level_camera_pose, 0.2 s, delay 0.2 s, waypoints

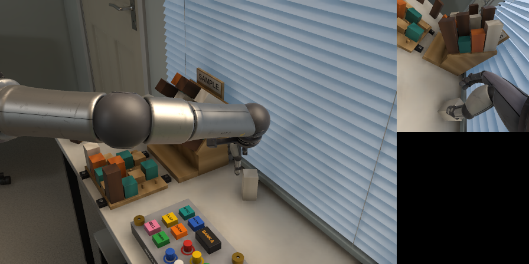R 90 558 781, 0 100 1, -6 -1 100, 49, tips 13 8 104, 20 70 105, 5 70 105, -8 34 55. Base. Camera 1390, 0 51 86, 100 0 0
R522639445500600501494499600049t500500500i500500500m500500500r500500500 B500500500

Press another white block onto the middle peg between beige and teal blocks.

R533642446500600500501500600049t500501500 B500499500
